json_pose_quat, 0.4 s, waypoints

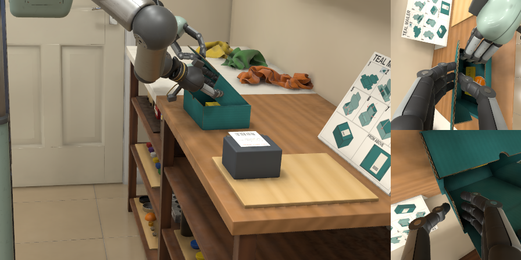R 545 -99 1005, 84 34 -43, -21 93 31, 20, tips 0 -20 145, 23 18 147, 0 18 147, -23 18 146. L 510 -16 1093, 63 -49 -61, -70 -2 -71, 0, tips 0 8 144, 23 -7 146, 0 -7 146, -23 -8 146. Base. Camera -8 -1859 1489, 26 91 -32, 97 -25 5
{"right": {"position": [0.545, -0.099, 1.005], "rotation": [0.497, -0.013, 0.846, 0.192], "gripper": 0.020, "thumb": [0.000, -0.020, 0.145], "index": [0.023, 0.018, 0.147], "middle": [0.000, 0.018, 0.147], "ring": [-0.023, 0.018, 0.146]}, "left": {"position": [0.510, -0.016, 1.093], "rotation": [0.099, -0.569, 0.693, -0.432], "gripper": 0.000, "thumb": [0.000, 0.008, 0.144], "index": [0.023, -0.007, 0.146], "middle": [0.000, -0.007, 0.146], "ring": [-0.023, -0.008, 0.146]}, "base": [0.000, 0.000, 0.000]}

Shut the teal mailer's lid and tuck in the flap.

{"right": {"position": [0.514, -0.132, 1.034], "gripper": 0.022, "thumb": [0.000, -0.021, 0.145], "index": [0.023, 0.020, 0.147], "middle": [0.000, 0.020, 0.147], "ring": [-0.023, 0.019, 0.146]}, "left": {"position": [0.510, -0.016, 1.092], "rotation": [0.098, -0.569, 0.693, -0.431], "thumb": [0.000, -0.014, 0.130], "index": [0.023, 0.005, 0.140], "middle": [0.000, 0.007, 0.140], "ring": [-0.023, 0.004, 0.140]}}
